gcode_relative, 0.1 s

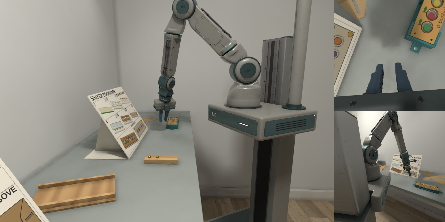R 340 -314 81, 1 -30 -95, -100 0 -1, 20. Base. Camera 736 759 362, -36 -91 -20, -93 37 -3

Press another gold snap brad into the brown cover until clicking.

G91 G1 X12.5 Y20.6 Z-0.1 A0.3 B0.0 C2.6 S20.4
